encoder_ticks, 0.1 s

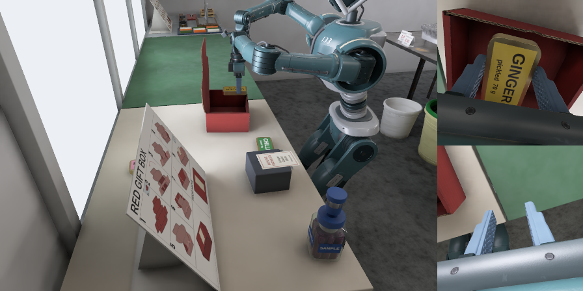R joints 120 54 -116 108 -74 84 -135, 434 -256 182, 0 0 -100, 6 -100 0, 40. L joints 97 8 -93 85 -83 89 78, 445 -31 142, -1 1 -100, -3 100 1, 62. Torso joints 408. Base. Camera 437 1251 678, 7 -83 -55, -100 -7 -2
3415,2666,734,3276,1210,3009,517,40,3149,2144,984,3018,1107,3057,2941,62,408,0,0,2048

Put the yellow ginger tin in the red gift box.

3415,2666,734,3277,1210,3009,518,40,3134,2061,977,2913,1094,3047,2923,47,409,0,0,2048
